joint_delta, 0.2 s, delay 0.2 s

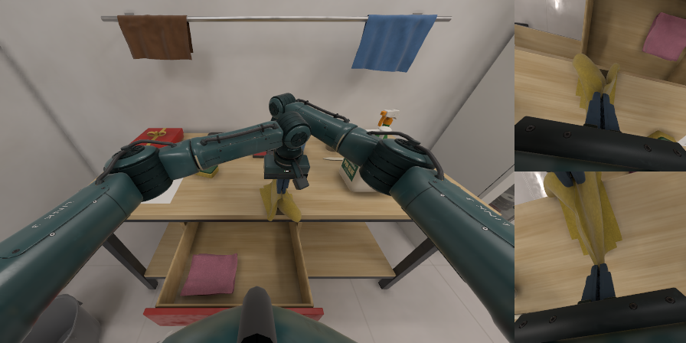R joints 86 6 -77 46 77 -94 -142, 616 -70 857, 5 0 -100, -1 100 0, 2. L joints 84 0 -80 76 72 -96 74, 489 -73 858, 17 1 -99, 0 100 1, 3. Torso joints 276. Base. Head 0 38. Camera 116 0 1217, 79 0 -62, 0 -100 0

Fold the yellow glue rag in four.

R482484496461487528478501 L479495487478481522490502
